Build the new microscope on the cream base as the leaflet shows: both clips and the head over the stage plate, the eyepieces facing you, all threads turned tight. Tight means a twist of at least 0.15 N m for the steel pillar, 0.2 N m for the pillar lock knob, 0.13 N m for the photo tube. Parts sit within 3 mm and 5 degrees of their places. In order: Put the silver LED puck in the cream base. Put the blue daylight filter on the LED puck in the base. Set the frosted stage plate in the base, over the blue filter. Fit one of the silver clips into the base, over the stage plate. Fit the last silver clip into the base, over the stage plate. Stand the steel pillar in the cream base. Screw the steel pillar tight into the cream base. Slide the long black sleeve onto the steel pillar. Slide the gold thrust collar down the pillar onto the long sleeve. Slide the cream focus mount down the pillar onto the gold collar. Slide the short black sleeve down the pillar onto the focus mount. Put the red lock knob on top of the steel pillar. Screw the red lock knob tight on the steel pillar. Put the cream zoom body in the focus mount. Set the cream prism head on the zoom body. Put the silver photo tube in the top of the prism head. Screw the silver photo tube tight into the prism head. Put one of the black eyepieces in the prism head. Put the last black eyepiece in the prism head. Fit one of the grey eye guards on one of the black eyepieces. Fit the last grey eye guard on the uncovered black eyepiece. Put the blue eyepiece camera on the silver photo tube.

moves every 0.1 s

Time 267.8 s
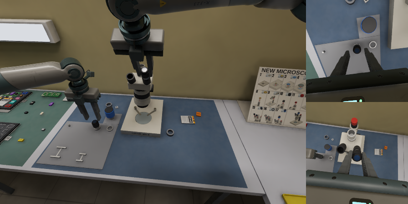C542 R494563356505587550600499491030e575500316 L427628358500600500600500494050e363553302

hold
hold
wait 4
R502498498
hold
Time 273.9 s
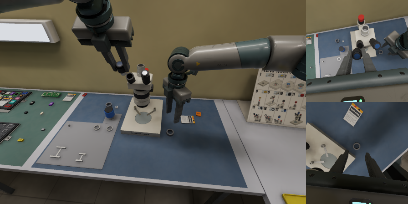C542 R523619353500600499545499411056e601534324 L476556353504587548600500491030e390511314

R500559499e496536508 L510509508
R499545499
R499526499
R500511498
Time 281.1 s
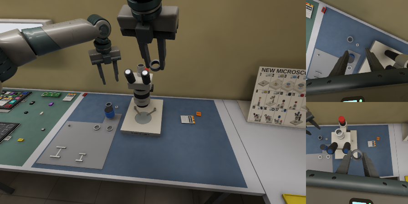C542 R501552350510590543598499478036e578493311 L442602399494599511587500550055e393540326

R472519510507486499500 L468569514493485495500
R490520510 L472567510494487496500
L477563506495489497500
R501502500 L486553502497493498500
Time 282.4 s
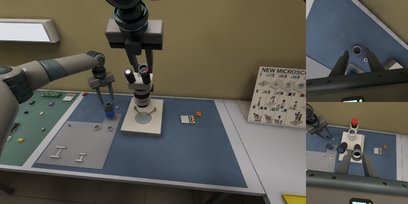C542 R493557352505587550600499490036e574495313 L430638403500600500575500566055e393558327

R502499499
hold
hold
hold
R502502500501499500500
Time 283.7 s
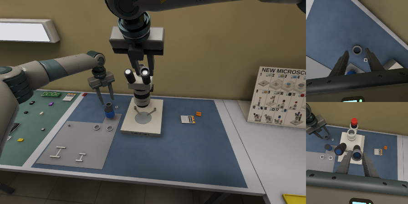C542 R494561355505586550600500491036e575497314 L430638403500600500575500566055e393558327

hold
R501500499
R501501500
hold
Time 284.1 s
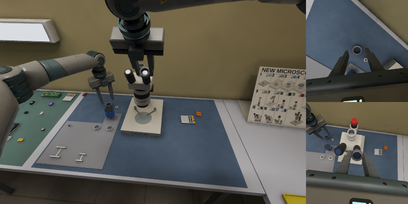C542 R494562355505586550600500491036e575497315 L430638403500600500575500566055e393558327

R501500499500500500511
hold
hold
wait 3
L501508499
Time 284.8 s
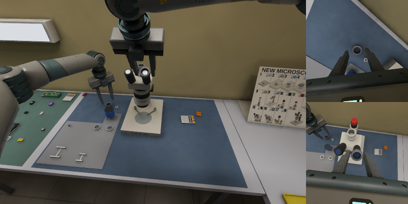C542 R494562355505586550600499491047e575498315 L430638403500600500575500566055e393558327

L501517499
L501524499
L501523499
L501514499
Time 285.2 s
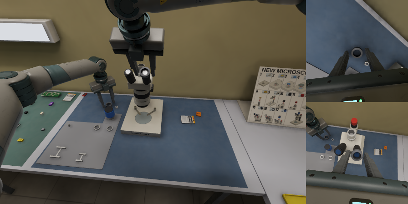C542 R494562355505586550600499491047e575498315 L430646403500600500575500566055e394562327

L501506498
L501500499
hold
hold
L501499499500500500460
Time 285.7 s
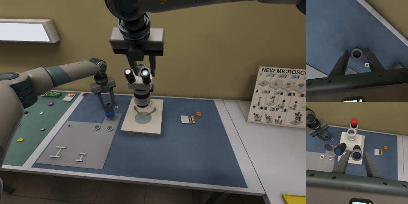C542 R494562355505586550600499491047e575498315 L430647403500600500575500566055e394563327

L501499499500500500460
L501498499500500500460
L501498499500500500490
L501498499500500500490
L501498499500500500490
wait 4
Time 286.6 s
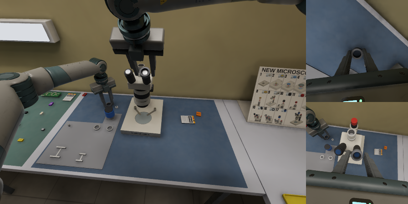C542 R494562355505586550600499491047e575498315 L430647403500600500575500566036e394563327

R502487491 L500481495501501501500
R506476482499500500500 L500461490502503502500
R522475473497500501500 L501440479504507503500
R541486468495500501500 L503430469505510504500e472463483
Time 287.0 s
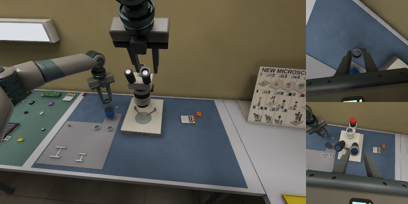C542 R498556349504587549600500491047e578494312 L430633399498600503578500562036e390558325

R560501469493500501500 L506427462506513504500e470462480
R570512471491500501513 L508427460507514505500e473462479
R574521474489500501500 L511428459508516505500e476466479
R574525475488500501500 L513429458508517505500e481465480
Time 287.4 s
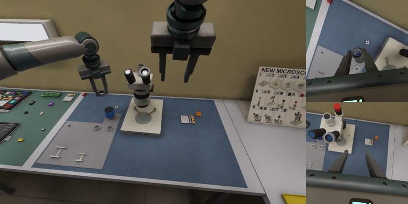C542 R521560340503592540600500492060e601498308 L433608386493599515588499547036e379544317

R574528476487499501500 L517429458509518505500
R574529476487499501500e570535475 L520430458509518504500
R574531476487500501500e567537471 L525431458510518504500
R573531477487500501500e563538466 L530432458510518503500
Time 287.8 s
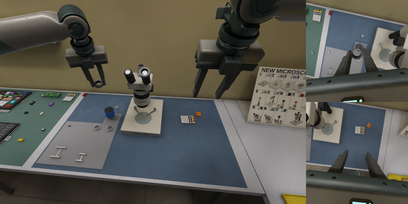C542 R547570333501597525600501493060e626510300 L440584372492596528596500527036e373533310

R572532478488500501500e559541463 L535434459510518502500
R572533479488500500500e554541460 L541437460510517501500
R572534480489500500500e549541458 L548441461510517501500
R570534481489500500500e544540456 L555447463509516501500
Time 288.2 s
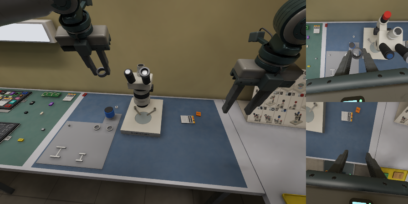C542 R573582327500599511600501493060e647524286 L455563359498591542600500507036e376521308

R566533482490500500500e537537458 L562458470508514500500
R560532484492500500500e530533460 L565471477507512500500
R547528488494500500500e522526468 L552492491505509499500
R535524491e514518476 L535509501503506499500
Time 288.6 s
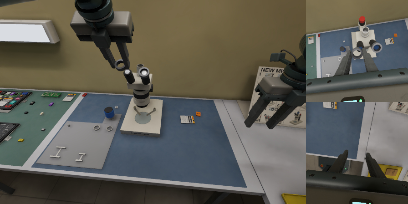C542 R592594322499600501600501493060e658536272 L475554353503587549600501493036e388510313

R519514495498500499500e508511487 L515513506
L504508504501501499500
hold
hold
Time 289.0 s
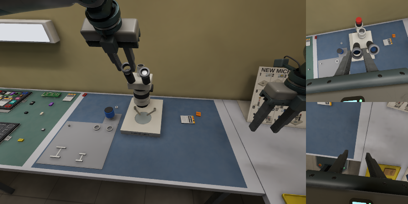C542 R596596322500600500600500493060e661539268 L478557355505587550600500491036e392511315

R499499498500500500500
hold
R499499499
L498500499
L497500499
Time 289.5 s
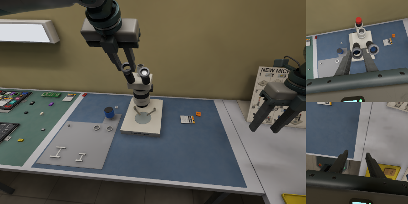C542 R596596322500600500600500493060e661539268 L478557355504587550600500491036e391511315

L497500499
hold
hold
hold
L499502500
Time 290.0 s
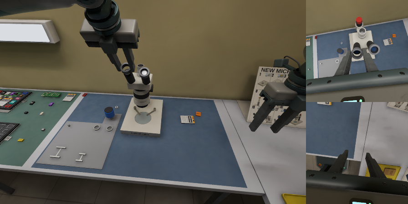C542 R596596322500600500600500493060e661539268 L478557355504587550600500491036e391512315

L498505501
L498507502
L498507502
L499506503
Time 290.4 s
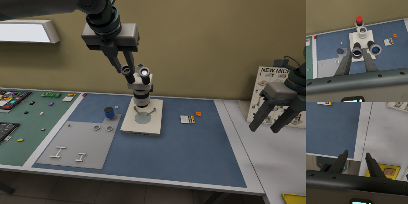C542 R596596322500600500600500493060e661539268 L477560356504587550600500491036e391513316

L500506503
hold
hold
hold
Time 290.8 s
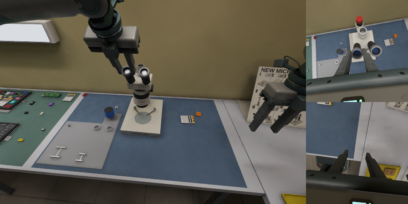C542 R596596322500600500600500493060e661539268 L478561357504587550600500491036e391514316

hold
L499500499
L499501500
hold
L499500500500500500511
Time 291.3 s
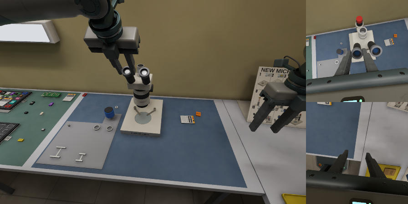C542 R596596322500600500600500493060e661539268 L478562357504587550600500491036e391515316

hold
hold
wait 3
L496484491499500500500
L491469485498499500500
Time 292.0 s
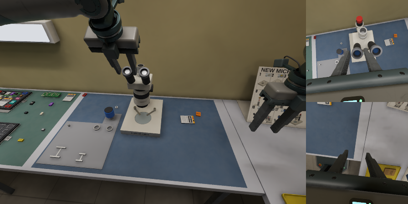C542 R596596322500600500600500493060e661539268 L477561356504587549600500491047e391514316

L477460492495497500500
L462465507491495501500
L448483526487493501500
L441502539485492501523e480517495
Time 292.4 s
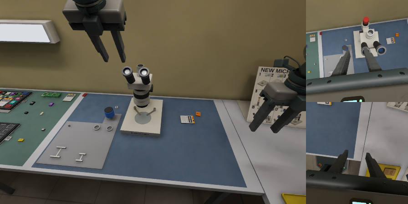C542 R596596322500600500600500493060e661539268 L467549358502591541600500496047e386511312

L442524543483491500500e484524501
L447538541483490500500
L455553535483490500500
L463564529484490500500
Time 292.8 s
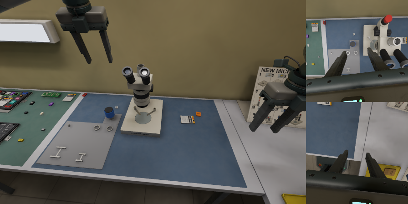C542 R596596322500600500600500493060e661539268 L448560371499598521600499508070e381521312

L473573521485491499500
L481578513486492499500e501537513
L489580506490494499500
L495581501493496500500
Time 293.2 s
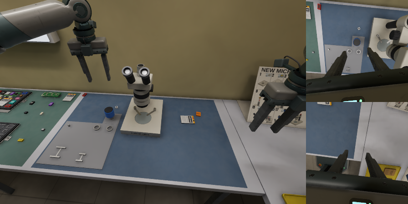C542 R596596321500600500600500493060e661539268 L440587377500600503598500518070e380534316

L498581499497497500500
L500580499e498538505
L500571499e498533503
L500559499e499528502
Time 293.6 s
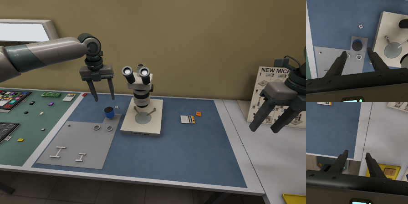C542 R596596321500600500600500493060e661539268 L439615377500600499598500520070e379547318

L500536499e501517502
L500517499
hold
hold
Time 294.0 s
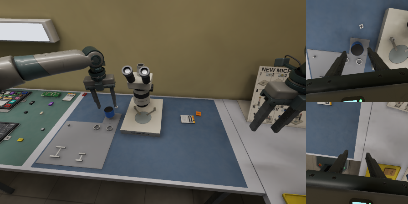C542 R596596321500600500600500493060e661539268 L440624377500600500598500520070e379551318

hold
L499510499
L499520499
L499529499
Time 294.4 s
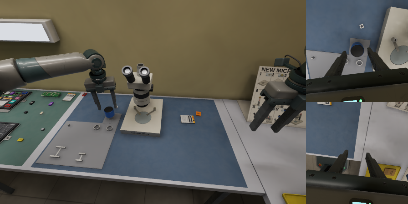C542 R596596321500600500600500493060e661539268 L439628377500600500598500520070e379552318

L500529499
L500527499
L500523499
L500514499
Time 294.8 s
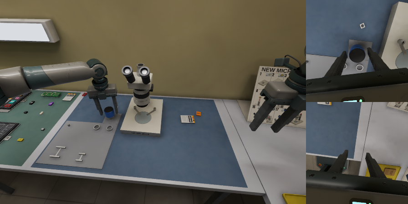C542 R596596321500600500600500493060e661539268 L439638377500600500598500520070e379557318

hold
L500500500
hold
L500499500500501500460
L500499499500501500460
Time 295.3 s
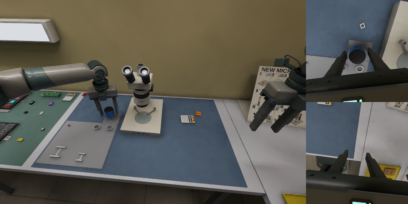C542 R596596321500600500600500493060e661539268 L439639378500600500598500520065e379558318

L500499499500500500460
L500499499500500500490
L500499499500500500490
L500499499500500500490
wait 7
L500499499
hold
hold
L500479499
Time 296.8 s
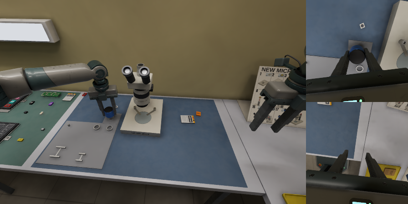C542 R596596321500600500600500493060e661539268 L440639377500600500598500520048e379558319

L500458499e499480499
L500435499e500467499
L501424498500501500500
L505419498500502500500
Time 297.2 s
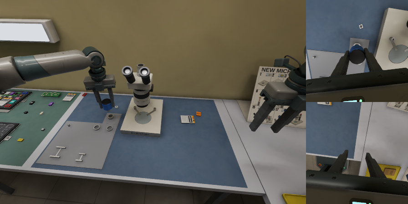C542 R596596321500600500600500493060e661539268 L440621377500600500598500519048e379549318

L510417499500504500500
L519420498500506500500e519462507
L527422498500508500500e526460510
L534425497500508500500e533460512
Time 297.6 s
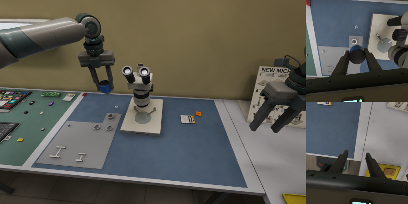C542 R596596321500600500600500493060e661539268 L446593377500600500599500513048e384536319

L539427497500509500500e538463513
L545431496500509500500e545461513
L549433496500509500500e550453509
L553437495500508500500e555452507
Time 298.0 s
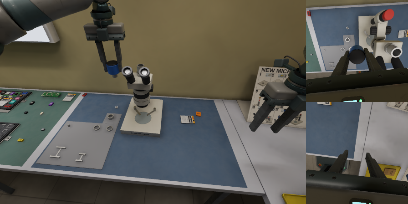C542 R596596321500600500600500493060e661539268 L461569377500600500600500502048e397522323

L557441495500508500500e559450502
L558452495500507500500e560460502
L556465496500506500500e557472503
L541488497
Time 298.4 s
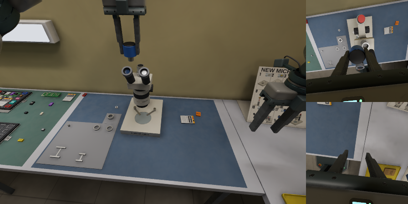C542 R596596321500600500600500493060e661539268 L481551376500600499600500493048e417507325

L525507498501502500500
L509514499
L501509499500501499500
hold
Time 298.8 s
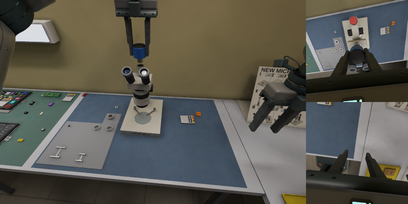C542 R596596321500600500600500493060e661539268 L487554376499600500600501491048e422507326

hold
hold
L500504499
L499509499
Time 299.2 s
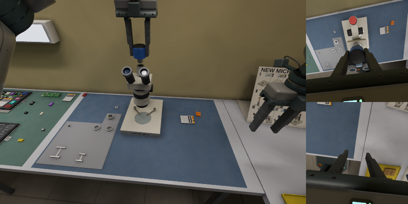C542 R596596321500600500600500493060e661539268 L487554376500600499600500491048e421508326

L499512499
L498511499
L499507499
hold
